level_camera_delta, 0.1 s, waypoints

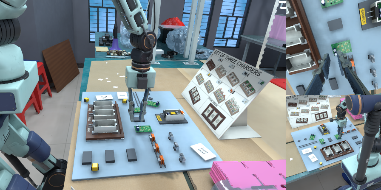R 9 409 715, -1 100 0, 98 1 19, 22. Base. Camera 489, 3 41 91, 100 -8 0

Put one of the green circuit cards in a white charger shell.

R506503501501501499500 B500500500
